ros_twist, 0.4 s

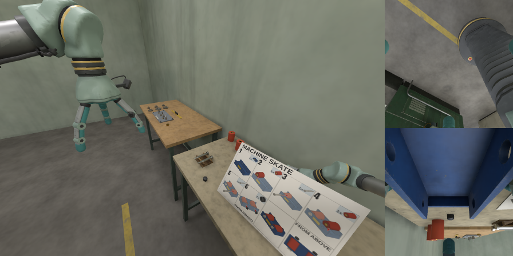R 520 -578 61, 54 23 -81, 3 95 29, 124, tips 0 -70 147, 60 35 147, -60 35 147. L 461 178 462, 0 0 -100, 0 -100 0, 142, tips 0 82 147, 71 -41 147, -71 -41 147. Base. Camera 116 -13 646, 87 -10 -48, -12 -99 0

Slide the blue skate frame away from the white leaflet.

right_twist: {linear: {x: 0.000, y: 0.000, z: 0.000}, angular: {x: 0.00, y: 0.00, z: 0.00}}
right_gripper: {position: 0.112}
right_thumb: {thumb_x: 0.000, thumb_y: 0.003, thumb_z: 0.000}
right_index: {index_x: -0.006, index_y: -0.002, index_z: 0.000}
right_middle: {middle_x: 0.022, middle_y: -0.012, middle_z: 0.000}
left_twist: {linear: {x: 0.000, y: 0.000, z: 0.000}, angular: {x: 0.00, y: 0.00, z: 0.00}}
left_gripper: {position: 0.142}
left_thumb: {thumb_x: 0.000, thumb_y: 0.000, thumb_z: 0.000}
left_index: {index_x: 0.000, index_y: 0.000, index_z: 0.000}
left_middle: {middle_x: 0.000, middle_y: 0.000, middle_z: 0.000}
cmd_vel: {linear: {x: 0.000, y: 0.000}, angular: {z: 0.000}}
